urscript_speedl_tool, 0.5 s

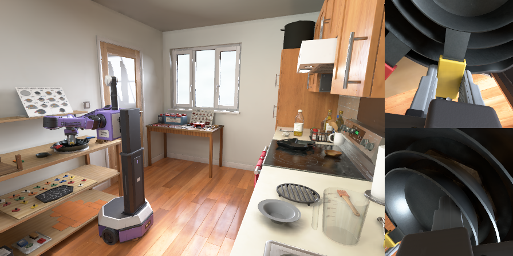R -1169 506 1949, -1 85 -53, -1 53 85, 0. L -1071 474 1789, 0 100 1, 84 0 54, 31. Base. Camera 574, 0 19 98, 100 0 0

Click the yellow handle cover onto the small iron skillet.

speedl(in_tool([0.000, 0.001, 0.000, 0.00, 0.00, 0.00]), a=5) # right
rq_move(255) # right
speedl(in_tool([0.000, 0.001, -0.033, 0.00, 0.00, 0.00]), a=5) # left
rq_move(254) # left
set_base([0.000, 0.000, 0.000])
